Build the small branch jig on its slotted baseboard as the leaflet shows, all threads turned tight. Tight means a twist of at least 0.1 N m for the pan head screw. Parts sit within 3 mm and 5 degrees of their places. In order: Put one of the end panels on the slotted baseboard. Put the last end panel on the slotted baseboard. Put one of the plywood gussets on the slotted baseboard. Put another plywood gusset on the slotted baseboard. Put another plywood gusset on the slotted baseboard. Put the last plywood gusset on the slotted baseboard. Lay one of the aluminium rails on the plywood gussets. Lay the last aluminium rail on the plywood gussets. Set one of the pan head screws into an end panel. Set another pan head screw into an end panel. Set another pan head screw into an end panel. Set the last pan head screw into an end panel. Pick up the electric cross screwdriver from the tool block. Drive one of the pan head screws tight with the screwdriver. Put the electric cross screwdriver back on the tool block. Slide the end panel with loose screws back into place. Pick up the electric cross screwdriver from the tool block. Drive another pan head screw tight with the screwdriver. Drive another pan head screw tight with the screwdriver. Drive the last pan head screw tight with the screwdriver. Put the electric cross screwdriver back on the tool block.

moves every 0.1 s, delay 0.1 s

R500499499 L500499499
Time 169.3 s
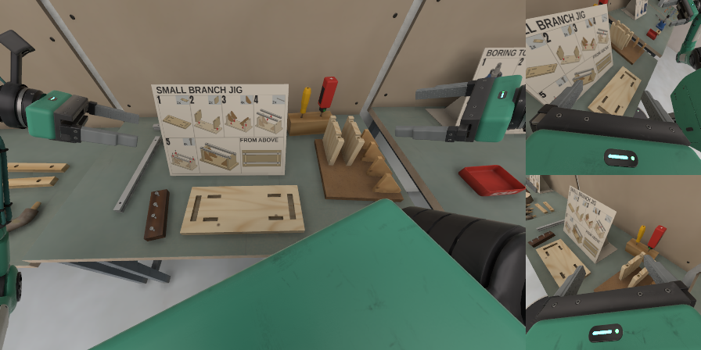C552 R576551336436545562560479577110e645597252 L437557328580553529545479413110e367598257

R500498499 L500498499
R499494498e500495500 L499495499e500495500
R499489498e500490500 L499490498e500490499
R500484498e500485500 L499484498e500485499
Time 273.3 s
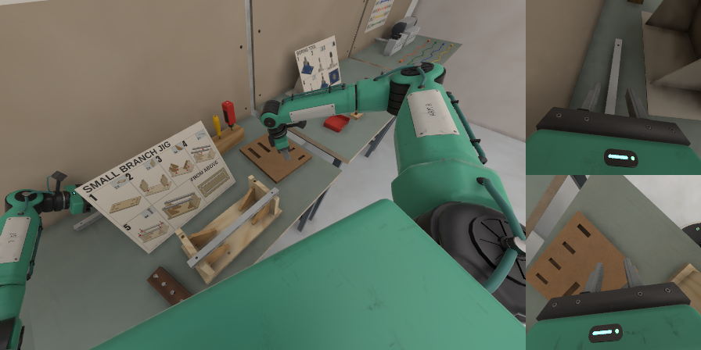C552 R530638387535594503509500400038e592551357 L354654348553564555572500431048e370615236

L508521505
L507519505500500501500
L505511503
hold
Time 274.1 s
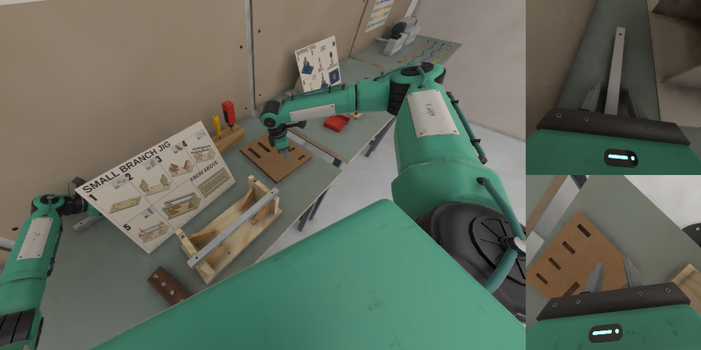C552 R529638387535594503509500400038e592551357 L358665351553564555572500430036e373618239

L500500500501499500475
hold
hold
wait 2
L503483502
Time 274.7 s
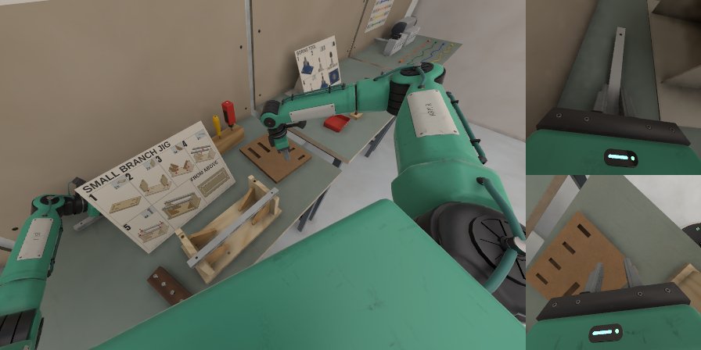C552 R529638387535594503509500400038e591551357 L357665351553564555572500431020e373618239

L505465505
L509449508501501500500
L515443510e494490505
L520440511502501500500e496492507
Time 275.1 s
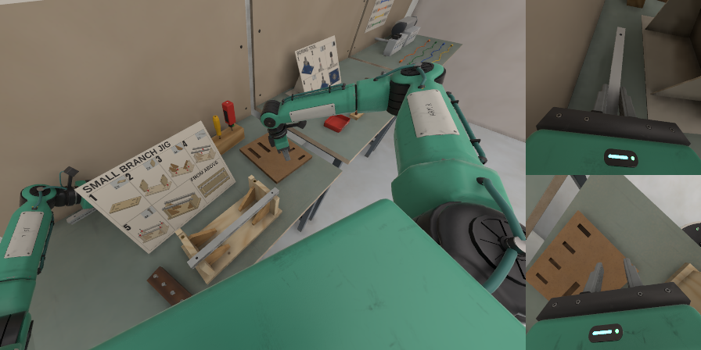C552 R530638387535594503509500400038e592551357 L360650354553564556572501431020e371615238

L523442510503501499500
L526444509503502499500
L529445508502502500500
L532447506501501504500
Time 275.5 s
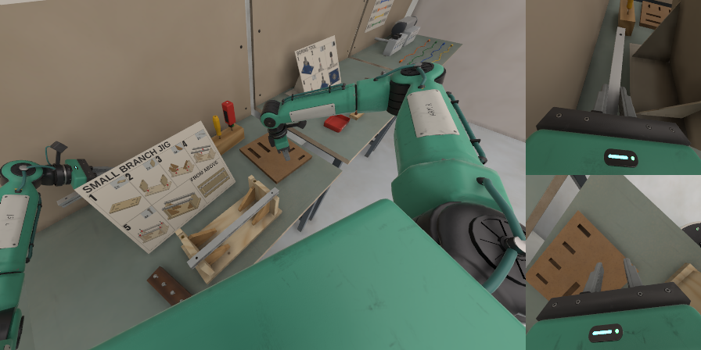C552 R530638387535594503509500400038e592551357 L370626358554562557571502430020e368612239

L533449505500499508500
L536452503500498511500e497488512
L539454502502497512500
L543458500504498509500
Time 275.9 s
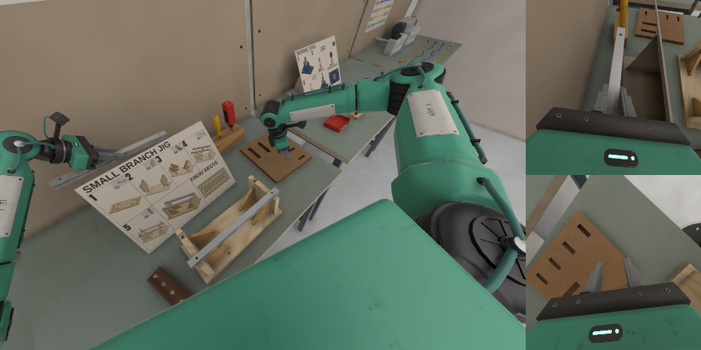C552 R530638387535594503509500400038e592551357 L384606360544568558572512431020e366607243

L547461499506499504500
L553466495506502497500
L557471492505505491500
L559480488501507488500e516513514
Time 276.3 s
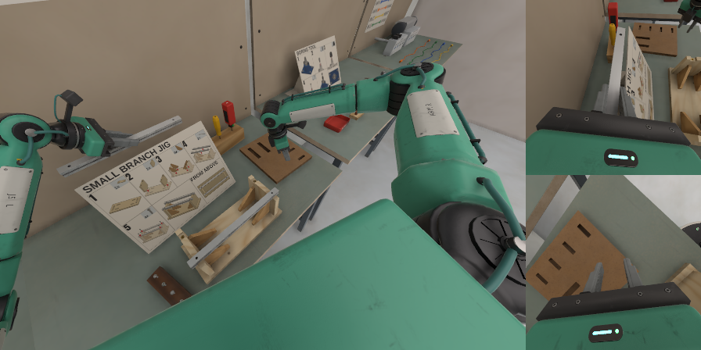C552 R529638387535594503509500400038e592551357 L405591359542565563571519433020e367605247

L561488485498507487500
L560498482496505490500
L558505480496503494500
L555514477496501498500
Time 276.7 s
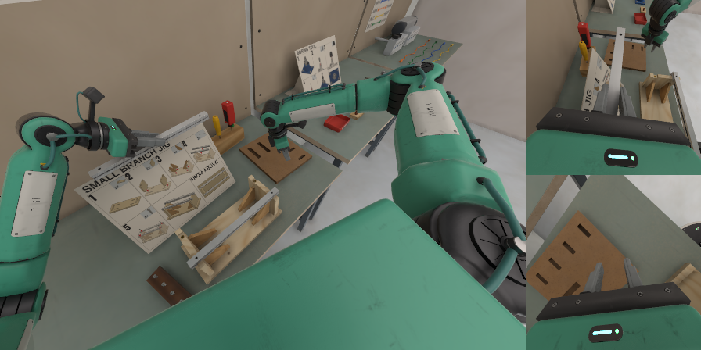C552 R529638387535594503509500400038e591550357 L430587353556559558568506427020e373610252

L552522476497500500500
L548528475497499500500
L544533474497499500500e519525490
L540537473497499501500e520526486
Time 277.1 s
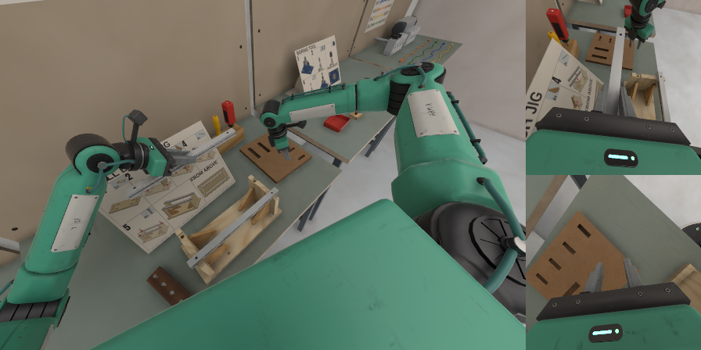C552 R529638387535594503509500400038e591550357 L451597344556562555569502428020e379617251

L536540472
L530542472498500501500
L524543474
L518542478499500500500
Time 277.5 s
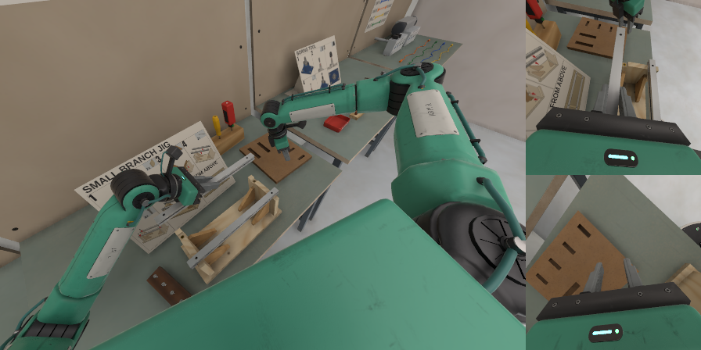C552 R529638387535594503509500400038e591551357 L466615333555564554570501428020e386628243

L511538483
L505522490
L501507496
hold
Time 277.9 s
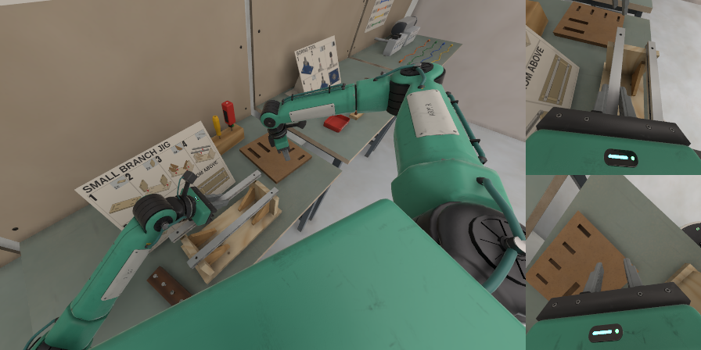C552 R529638387535594503509500400038e591551357 L470628327555564554570500428020e390635232

hold
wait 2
L499499498
hold
hold
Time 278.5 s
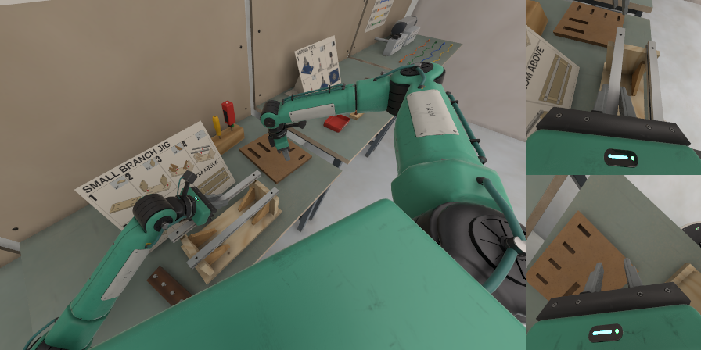C552 R529638387535594503509500400038e591551357 L470628327555564554570500428020e390635232

hold
L500500499495499495500
L501501499489499490500
L501502499487499487500
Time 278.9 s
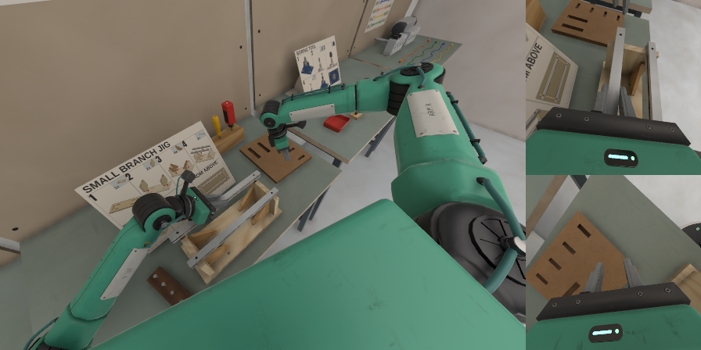C552 R529638387535594503509500400038e591551357 L470628327557564551570493429020e390635232

L500501498488500488500
L499503498493500492500
L500504499
L500505499500500500500
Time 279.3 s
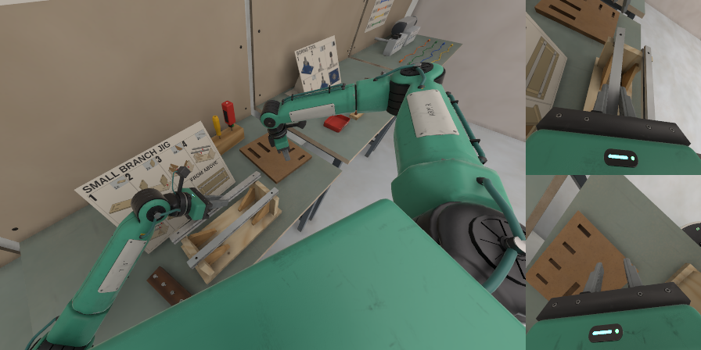C552 R529638387535594503509500400038e591551357 L470630327566562542568474431020e390635232

L499503499
hold
L498500500
L498500500503500503500
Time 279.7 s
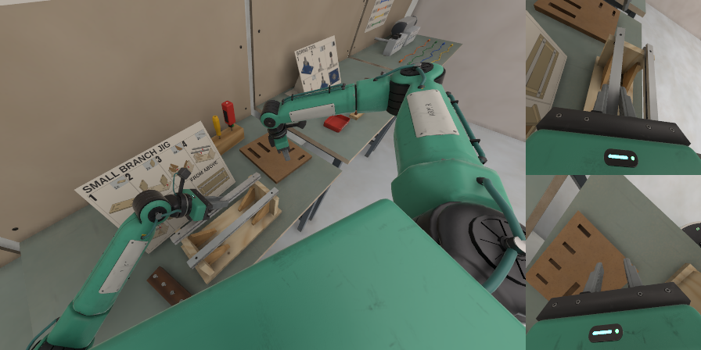C552 R529638387535594503509500400038e591551357 L470631327566562542568474431020e391635231

L499499500506500506500
L499500500508499508500
L500500499509499509500
L500500499509499509500
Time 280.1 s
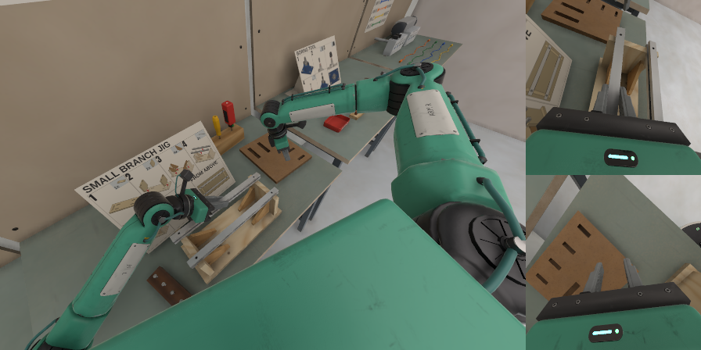C552 R529638387535594503509500400038e591551357 L470631328561564547569486429020e390635231

L500500498508500508500
L500501498505500505500
L500502498
hold
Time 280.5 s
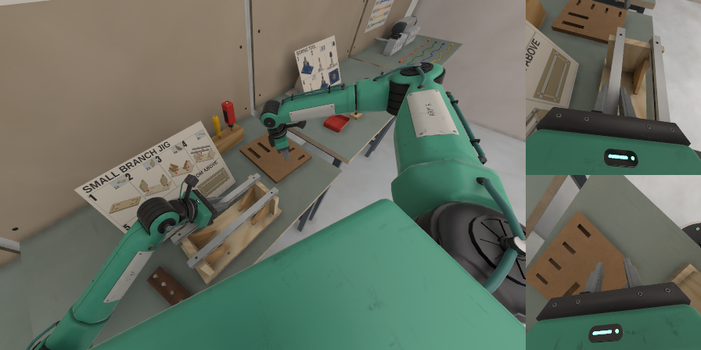C552 R529638387535594503509500400038e591551357 L470632327554565554570500429020e390635230

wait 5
L501500499
hold
hold
L500501498500500500528
hold
hold
hold
hold
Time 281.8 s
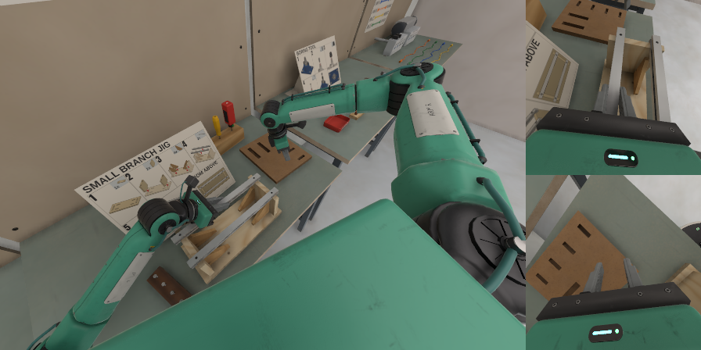C552 R529638387535594503509500400038e591551357 L470632327555564554570500429020e390636229

hold
L500499499
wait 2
L500499499
hold
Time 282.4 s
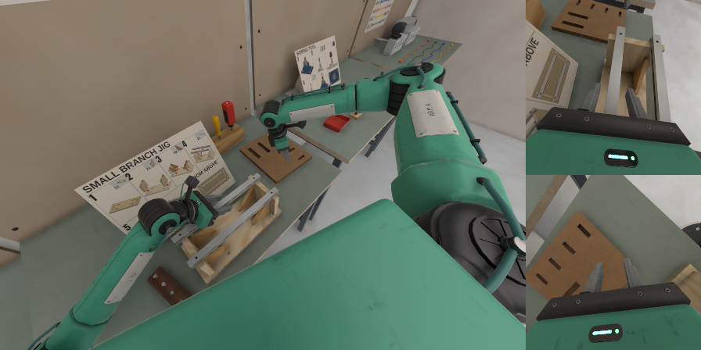C552 R529638387535594503509500400038e591551357 L470633327555564554570500429048e390636229

hold
L496482498
L491467501
L486468515
L484479529e497489528
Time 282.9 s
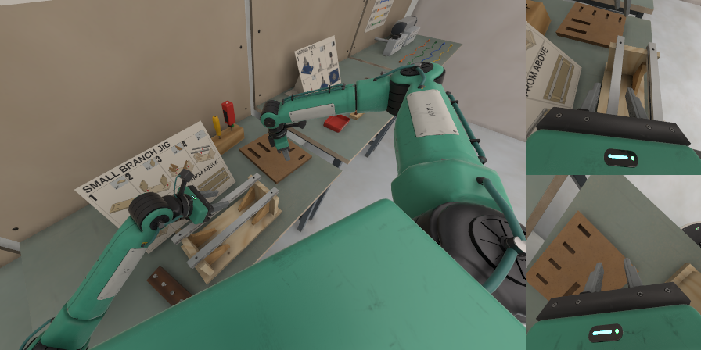C552 R529638387535594503509500400038e591551357 L468624328555564554570500429048e388634232

L486487529
L489491521
L494495510
hold
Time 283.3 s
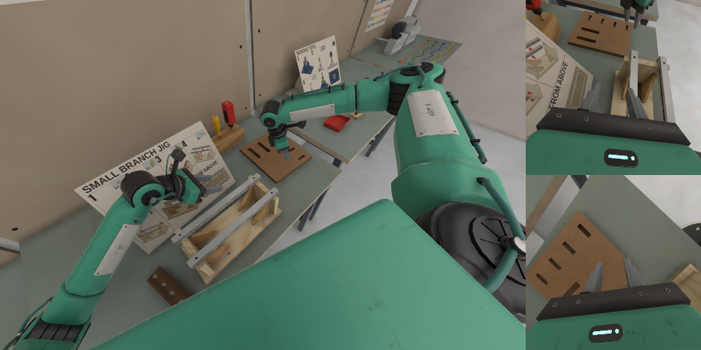C552 R529638387535594503509500400038e591551357 L463620339555564554570500429048e387630241

hold
hold
L500499499
R500495499e498496501 L500495499e501496501
R500487499e498489501 L500487499e501488501
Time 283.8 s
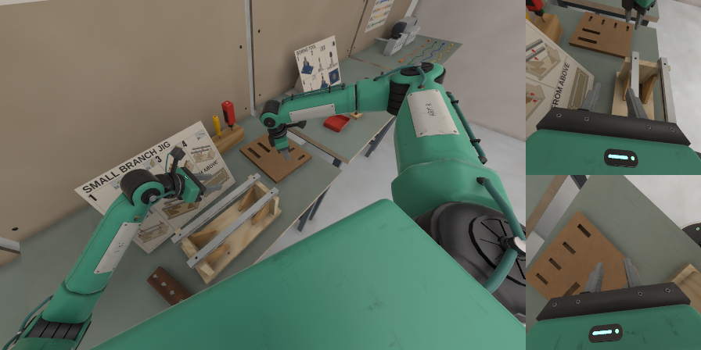C552 R529638387535594503509500400038e591551357 L463619339555564554570500429048e387629242

R500478499e498481501 L499479499e500480501
R500473498e499478501 L499474498e500477502
R500473498e499478500 L500473498e500477503
R499475499e498479501 L500475499e500478503
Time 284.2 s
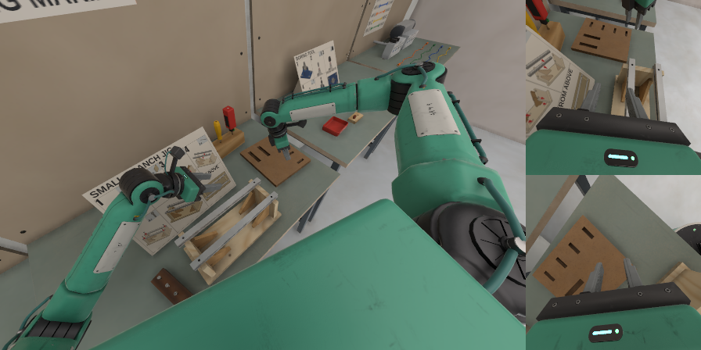C552 R529637387535594503509500400038e592551357 L462618339555564554570500429048e387630243

R500478499e497480501 L500478499e500478502
R500479499e498480501 L499479499e500479501
R500479498e498481501 L500480499e500479500
R500482498e497481501 L500483499e501480498
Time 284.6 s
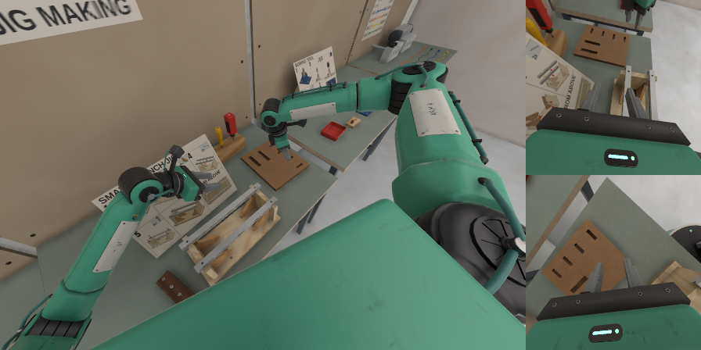C552 R529637387535594503509500400038e592551357 L462618339555564554570500429048e387630243

R500488499e496486502 L500489498e501485497
hold
hold
R499499499
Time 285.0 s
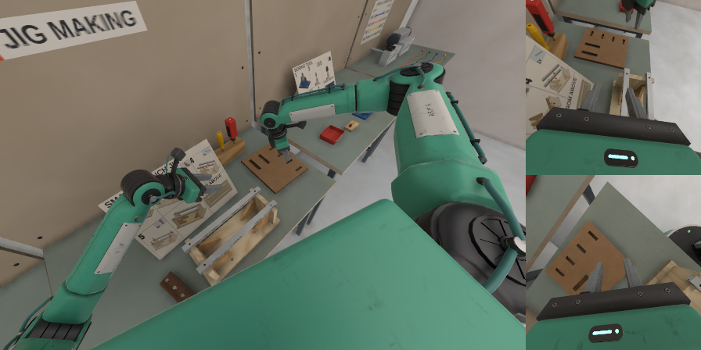C552 R529638387535594503509500400038e591551357 L462620339555564554570500429048e387629242

hold
hold
B499498503
B495489511
L500499499 B488477522
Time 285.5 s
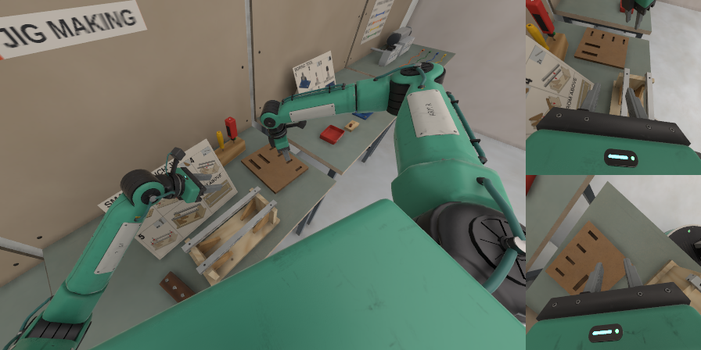C552 R529638387535594503509500400038e591551357 L463620339555564554570500429048e388629242

B482465533
B478455542
B475447549
B473443553
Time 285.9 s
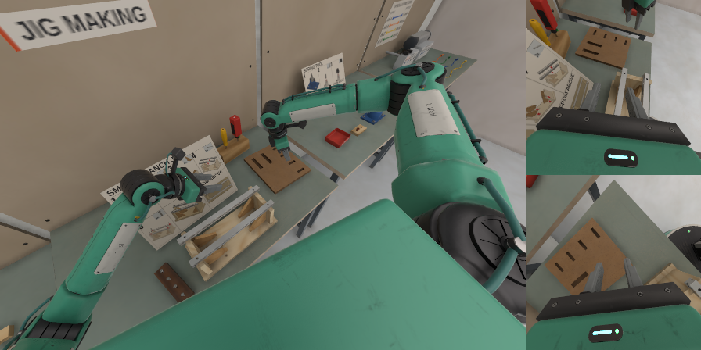C552 R530638387535594503509500400038e592550357 L463619339555564554570500429048e388629242

B473443554
B475446551
B477451546
B481459538
